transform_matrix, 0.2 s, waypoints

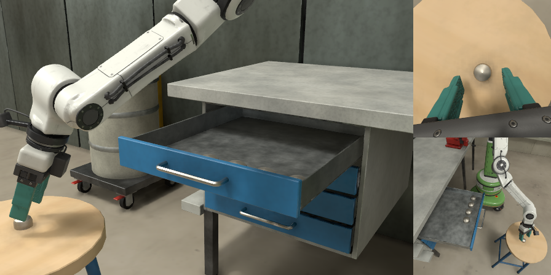R 800 347 67, 31 22 -93, 60 -80 0, 60. Camera 115 715 410, 57 -76 -30, -80 -60 -1
matrix: 0.743 0.596 0.305 0.800 0.554 -0.803 0.221 0.347 0.377 0.004 -0.926 0.067; gripper: 0.060

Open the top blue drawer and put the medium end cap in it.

matrix: 0.742 0.597 0.307 0.810 0.554 -0.803 0.222 0.353 0.379 0.005 -0.925 0.040; gripper: 0.044
